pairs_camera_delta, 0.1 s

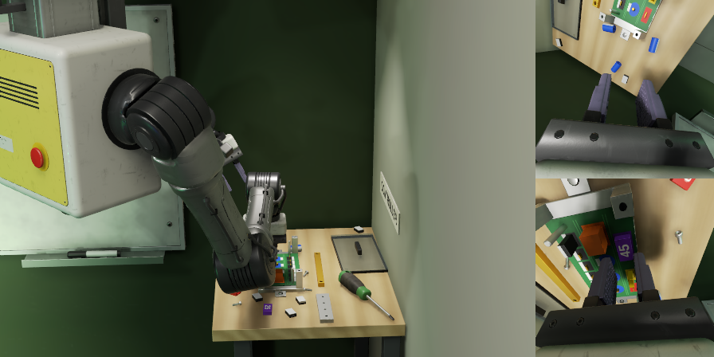R -5 183 1940, 2 93 37, -100 3 -2, 25. L -77 6 2038, 49 84 23, -86 51 -3, 34. Base. Camera 884, -2 -94 -34

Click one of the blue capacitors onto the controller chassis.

R: position x=+22 y=-27 z=-4 rotation rx=+8.5 ry=-0.8 rz=+1.6 | L: position x=+9 y=+59 z=+14 rotation rx=+1.8 ry=-4.5 rz=+12.2 | base forward=+0 left=+0 turn_left=+0.0
